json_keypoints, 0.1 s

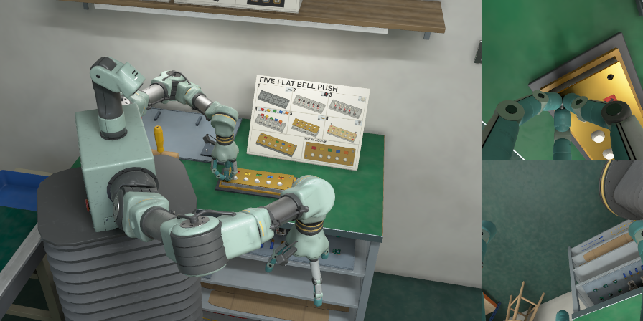R 383 -438 276, 0 0 -100, 0 100 0, 142, tips 0 -82 147, 71 41 147, -71 41 147. L 387 246 46, 0 0 -100, 50 87 0, 4, tips 0 9 146, 9 -4 146, -9 -6 146. Base. Camera -16 -1226 1254, 24 76 -60, 95 -30 0
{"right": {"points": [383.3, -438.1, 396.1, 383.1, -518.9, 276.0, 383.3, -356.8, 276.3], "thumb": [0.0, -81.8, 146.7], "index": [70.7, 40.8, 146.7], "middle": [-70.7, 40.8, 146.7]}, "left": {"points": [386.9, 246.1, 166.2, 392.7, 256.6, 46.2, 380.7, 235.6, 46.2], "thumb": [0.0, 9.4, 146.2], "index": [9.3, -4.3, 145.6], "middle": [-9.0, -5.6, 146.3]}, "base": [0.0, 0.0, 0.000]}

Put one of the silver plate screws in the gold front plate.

{"right": {"points": [383.3, -438.1, 396.0, 383.2, -519.0, 275.9, 383.4, -356.9, 276.2]}, "left": {"points": [386.6, 246.4, 166.1, 391.4, 254.9, 46.1, 381.5, 237.6, 46.1], "thumb": [0.0, 7.4, 145.2], "index": [7.3, -3.3, 144.6], "middle": [-7.0, -4.6, 145.3]}, "base": [0.0, -0.1, -0.001]}
